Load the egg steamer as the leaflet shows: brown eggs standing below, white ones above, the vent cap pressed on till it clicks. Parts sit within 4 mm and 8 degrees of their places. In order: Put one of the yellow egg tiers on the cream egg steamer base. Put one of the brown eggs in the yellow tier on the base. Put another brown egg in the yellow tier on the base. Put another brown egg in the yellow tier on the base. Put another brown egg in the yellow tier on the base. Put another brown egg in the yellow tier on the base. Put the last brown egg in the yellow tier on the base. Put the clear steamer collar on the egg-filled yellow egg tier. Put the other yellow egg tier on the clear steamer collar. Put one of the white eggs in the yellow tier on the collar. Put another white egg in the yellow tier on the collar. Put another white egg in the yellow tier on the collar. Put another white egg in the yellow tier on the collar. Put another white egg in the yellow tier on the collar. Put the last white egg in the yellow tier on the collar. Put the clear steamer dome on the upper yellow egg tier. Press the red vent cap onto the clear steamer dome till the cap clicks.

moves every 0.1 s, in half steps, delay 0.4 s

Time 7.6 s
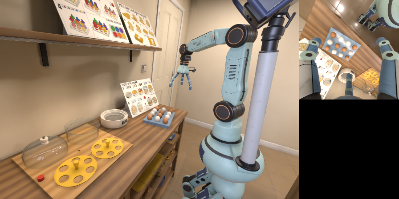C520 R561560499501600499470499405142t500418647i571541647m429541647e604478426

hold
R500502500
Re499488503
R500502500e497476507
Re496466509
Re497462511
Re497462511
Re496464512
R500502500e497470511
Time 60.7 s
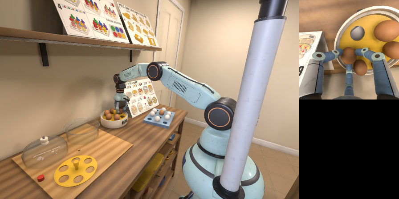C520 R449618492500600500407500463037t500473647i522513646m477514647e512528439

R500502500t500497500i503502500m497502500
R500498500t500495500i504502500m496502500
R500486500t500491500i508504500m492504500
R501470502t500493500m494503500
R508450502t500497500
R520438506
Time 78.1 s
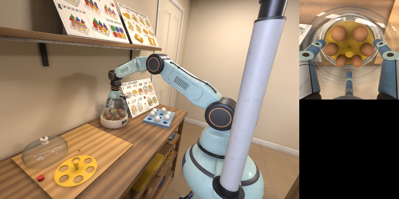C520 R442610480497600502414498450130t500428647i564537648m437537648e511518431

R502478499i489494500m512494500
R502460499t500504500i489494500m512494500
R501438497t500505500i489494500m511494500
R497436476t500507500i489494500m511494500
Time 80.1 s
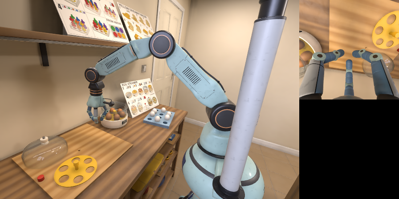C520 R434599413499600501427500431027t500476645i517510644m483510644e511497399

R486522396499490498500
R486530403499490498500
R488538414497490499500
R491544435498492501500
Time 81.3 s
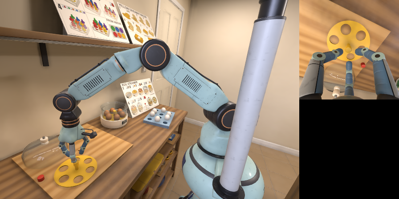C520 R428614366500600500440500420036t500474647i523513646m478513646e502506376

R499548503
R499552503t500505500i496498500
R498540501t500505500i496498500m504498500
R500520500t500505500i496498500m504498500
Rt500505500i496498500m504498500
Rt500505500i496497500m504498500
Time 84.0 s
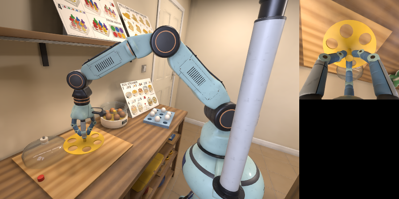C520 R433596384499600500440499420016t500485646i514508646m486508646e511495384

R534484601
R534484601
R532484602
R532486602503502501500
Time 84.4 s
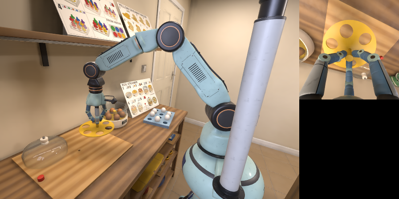C520 R440591406500600499439500421016t500485646i514508646m486508646e517490393

R532486600
R531486601
R527486603
R521488604
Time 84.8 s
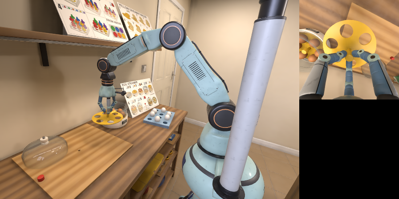C520 R447588428500600499439499421016t500485646i514508646m486508646e521488402

R514492604
R497496603502502499500
R478502598
R456512581
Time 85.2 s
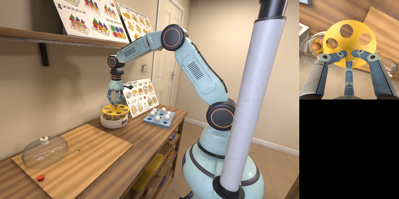C520 R453585450500600500438500421016t500485646i514508646m486508646e524489411

R442522559
R452530536
R470532520
R486520508
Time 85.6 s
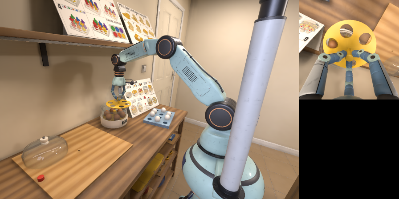C520 R451584472500600500438500422016t500485646i514508646m486508646e521498422

hold
hold
hold
hold
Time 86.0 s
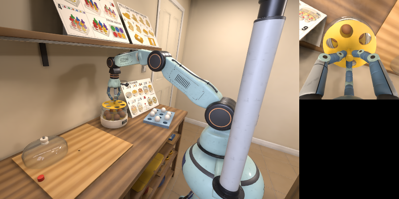C520 R442591479501600500438500422016t500485646i514508646m486508646e512514429

R501508502501500502500
R504518502
R501524502
R500524500
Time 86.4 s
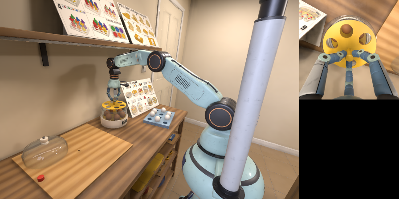C520 R442591479500600500438500422016t500485646i514508646m486508646e512515429

R500518500
R500510500
R500506500
hold
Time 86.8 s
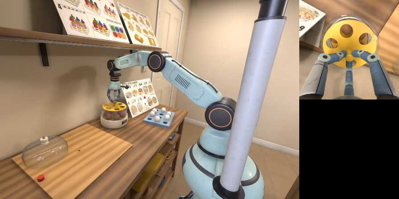C520 R442595480500600500438500422016t500485646i514508646m486508646e512515430

hold
hold
hold
Rt500508496i491494495m510495495
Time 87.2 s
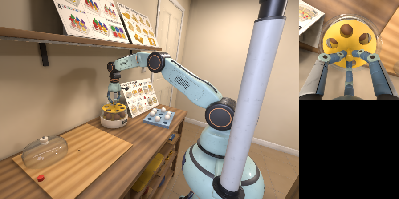C520 R442597480500600501438500422016t500485646i514508646m486508646e512516430

R500502500t500499500i499500500m501500500
Rt500498500i502501500m498501500
R500498500t500496500i503502500m497502500
R501486502t500489500i509505500m491505500
R505470501t500480500i517510500m483510500
R524458502t500484500i514508500m486508500
R547456504501500502500i508505500m492505500
R576470505t500498500
R600488507501500502500
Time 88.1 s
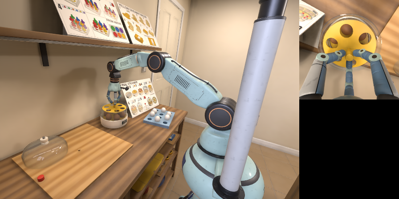C520 R442596480500600501438500422026t500479646i518511646m482511646e512515430

R608504509501500502500
R609510511499502503500
R608514509499502503500
R610518508
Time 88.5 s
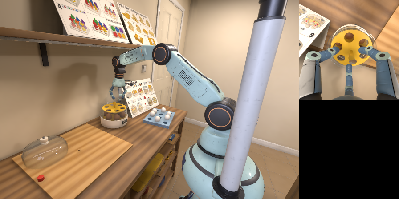C520 R452588481498600501438500422056t500463646i531518646m469518646e520503428

R611520510501500502500
R607520510
R606524508500502500500
R604530509501502502500
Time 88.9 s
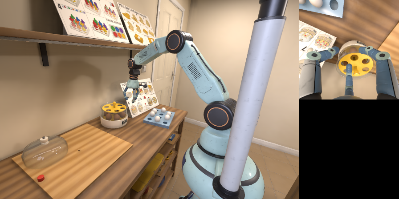C520 R476590483495600501437498422056t500463647i531518646m469518646e534490426

R602540510
R596552507499500503500
R577562507
R558570507500502500500
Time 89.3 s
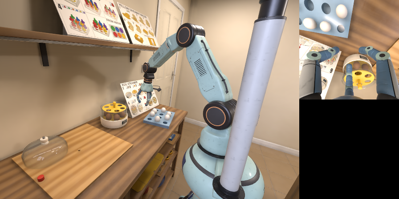C520 R500594485494600502437497423056t500463647i531518646m469518646e545483425

R534564503
R514548501
R504526500
hold
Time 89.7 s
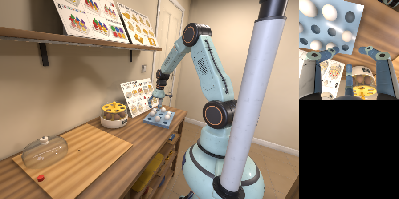C520 R520605486491600502437495423056t500463647i531518646m469518646e552482429

R500502500
R500500500
hold
hold
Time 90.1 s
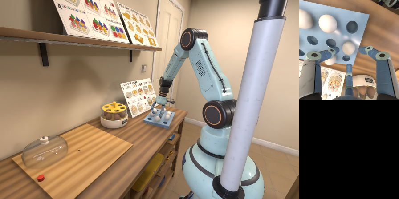C520 R525616487491600502436495423056t500463647i531518646m469518646e551486434

hold
R497526502t500505500i496497500m504498500
R494548501
R494550501t500505500m504498500
R496538500501500502500t500505500i496498500m504497500
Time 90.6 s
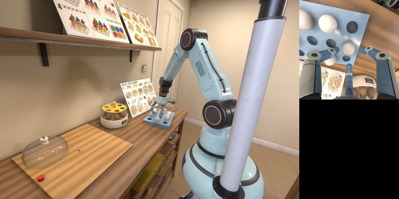C520 R525616487491600502436496423056t500463647i531518646m469518646e551486434

R500520500t500505500i496498500
R502506499t500505500i496498500m503498500
Rt500499500i496498500m504498500
Ri496498500
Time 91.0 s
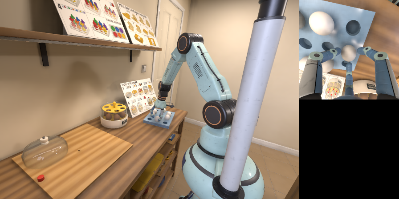C520 R523625487491600502436496423047t500469647i527516646m473516646e549491439

Ri501500500m504498500
Rt500504499i497498499m503498499
Rt500509498i492495497m508496497
Rt500513496i486492494m512493494
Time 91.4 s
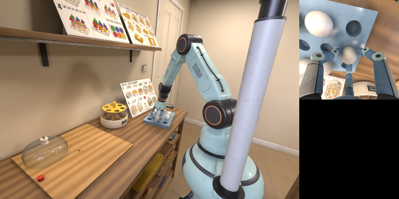C520 R524626487491600502436496423040t500471647i523514647m476514646e548492440

R500498500t500508497i490495496m509495496
R500486500
R500470500
R499448498
R496428498500502500500
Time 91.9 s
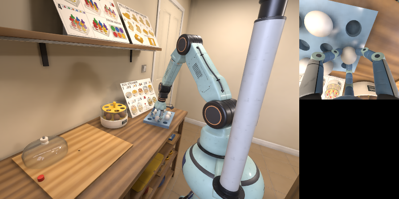C520 R524626487491600502436496423036t500472647i522513646m478513646e548492440

R488412496500506500500
R479402492500508500500
R463406485499508498500t500509497i489494495m510494496
R446414481497508499500t500511496i487493494m512493495
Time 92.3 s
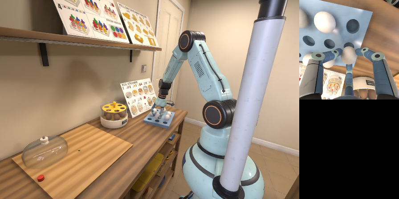C520 R523618487491600502436496423036t500472646i522513646m478513646e550488436

R427428476498510501500
R414448470498510501500i487493494
R403466468500510500500
R401482469500508500500
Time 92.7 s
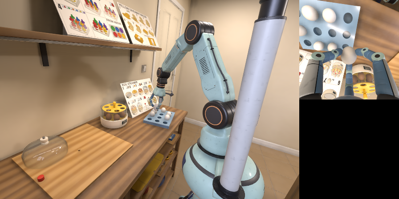C520 R517597485491600503431496427036t500472646i522513646m478513646e553479425

R397488473498508501500
R395490477498510501500
R395490484499510503500
R392490488499510503500
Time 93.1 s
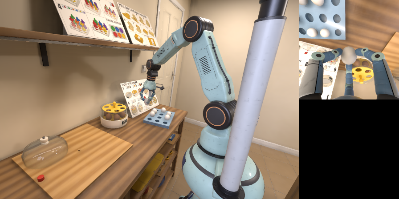C520 R498587478492600504426497433036t500473646i522513646m478513646e549477418

R395490496499508503500
R395490505501508502500
R394490511501510502500
R394492515498510501500
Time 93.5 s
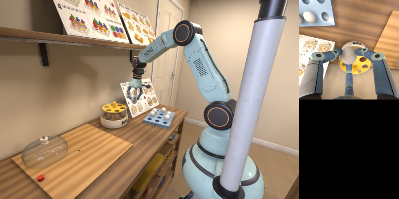C520 R475585474492600504421496438036t500473646i522513646m478513646e539482418

R394500518499508503500
R397512518501508502500
R412532516501508502500
R431548514501508502500
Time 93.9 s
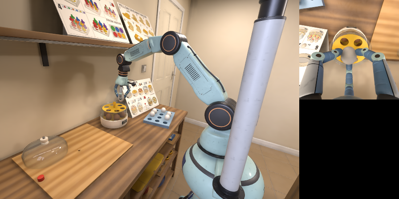C520 R452583475492600505417496444036t500473646i522513646m478513646e526493422

R460550511
R482546504
R496526500
hold
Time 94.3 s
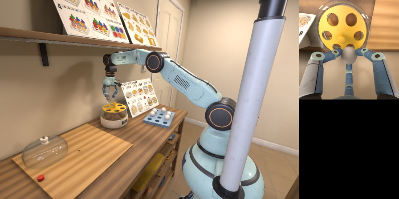C520 R431587478493600505414496450036t500473646i522513646m478513646e510515427

hold
hold
hold
R499516503
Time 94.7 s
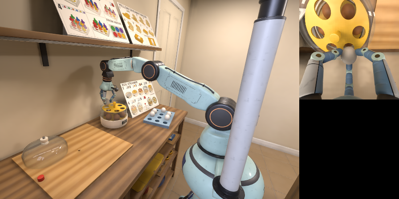C520 R428595479493600505413496451036t500473646i522513646m478513646e506527429

R499530503i486494494
R499530503
R500518500
R500510500
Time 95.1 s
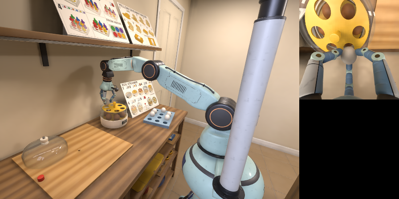C520 R428595479492600505413496451036t500473646i522513646m478513646e506526429

hold
hold
hold
R500500500t500505499i493496498m507497498
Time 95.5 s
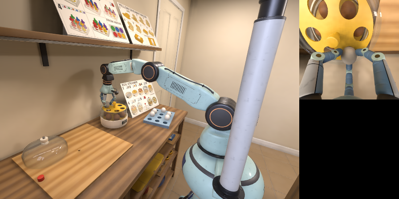C520 R428601480492600505413496451036t500473646i522513646m478513646e505528429

R500502500t500500501i499500500m501500500
R500500500t500498500i502501500m498501500
R500496500t500496500i503502500m496502500
R500484500t500492499i508505499m492504499
R503470501i508504500m492504500
R514452503t500496500m495503500
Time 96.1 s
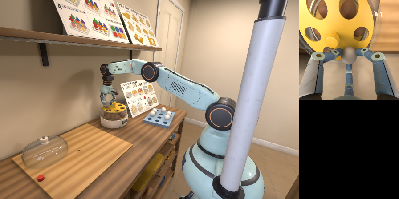C520 R428601480492600505413496451037t500472647i522514647m478513646e505528430

R531442509
R564452520499502498500
R590470529498502497500
R602488534
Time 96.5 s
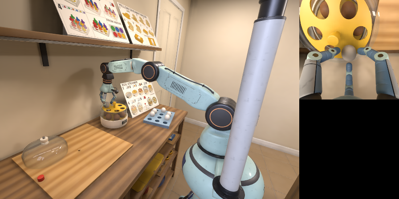C520 R428598480492600505413496451052t500465646i529518646m471517646e506527429

R602498534498500497500
R604506533498502497500
R604512533498502497500
R605512534497502495500
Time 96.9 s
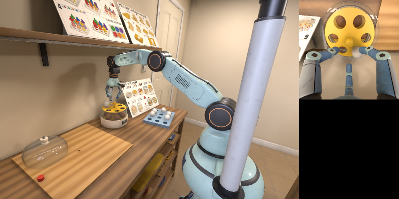C520 R440588484493600505413496451056t500464647i531518646m469518646e514512430

R602512534
R603516535498500497500
R602518534500500496500
R602522534500502496500
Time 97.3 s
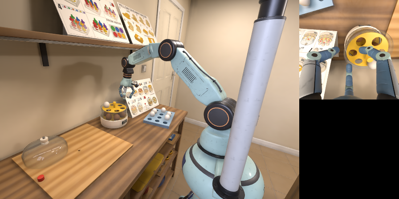C520 R463589491494600504412497452056t500464647i532518646m469518646e526499431

R599528531498502497500
R593540530498500497500
R586554530500500496500
R569568526500502496500
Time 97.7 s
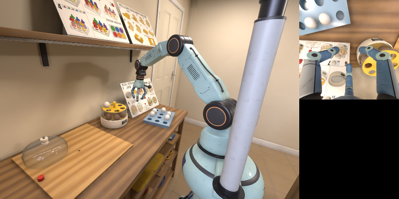C520 R486592498496600502412498452056t500464647i532518646m469518646e536494434

R550574517498502497500
R527566509
R511550503
R504528500
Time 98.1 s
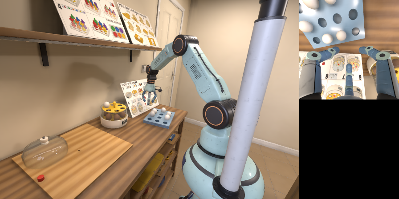C520 R506601505498600501412499453056t500464647i532518646m469518646e544494439

R500508500502500499500
hold
hold
R500500500
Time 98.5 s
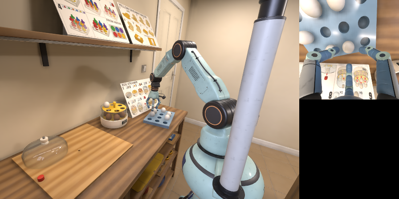C520 R513615507500600499411499454056t500464647i532518646m469518646e544499445

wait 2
R500524500t500505500i496498500m503498500
R501548502
R499552503t500505500i496498500m503498500
R498536501t500505500i496497500m503498500
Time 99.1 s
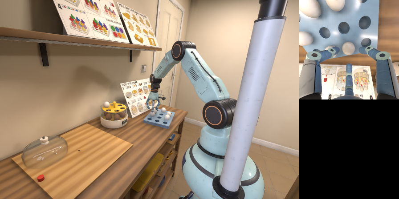C520 R514616507500600500411500454056t500464647i532518646m469518646e544500445

R499520498t500505500i496497500m503498500
Rt500505500i496498500m503498500
Rt500499500i496498500m503498501
Ri496498500m503498500
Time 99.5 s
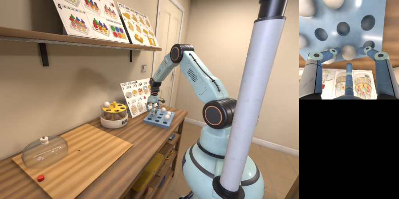C520 R514624508500600500411500454048t500469647i528517646m472516646e542504448

Ri496498500m504498500
Ri501500500m504498500
Rt500501500m501499500
Rt500505499i494497498m505498498
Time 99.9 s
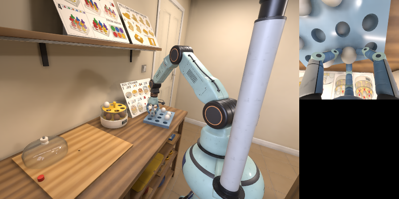C520 R514626508500600500411500454041t500471647i524514646m475514646e542505449

R500498500t500509497i489494496m509495496
R502486499t500507498i490495497m508496497
R500468500t500508497i490494496m509495496
R499444498
R495422496500498500500
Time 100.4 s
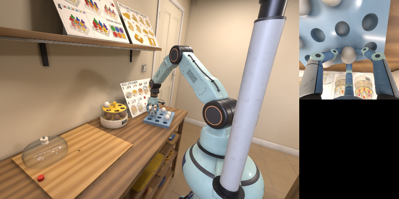C520 R513626508500600500411500454038t500471647i523513646m478513646e542505449

R487408487500496500500
R475400478500496500500
R458404465499496498500
R444416454497494499500t500509497i489492495m510493495
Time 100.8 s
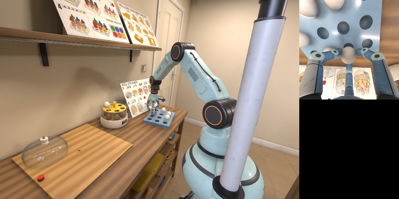C520 R513617507500600500411500454036t500472646i522513646m478512646e543501446

R433434444498494501500t500510496i487491494m512493494
R424448436500496500500
R418464430500496500500t500511496i487491494m512493495
R414474428498494501500
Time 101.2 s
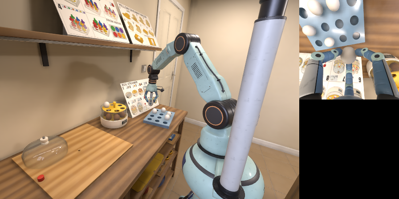C520 R506597501500600501413501451036t500472646i522513646m478512646e544491437

R415482430498494501500t500507498i491493496m507495497
R414486428498496501500
R414488431498496501500t500508498m508495497
R410490433498494501500
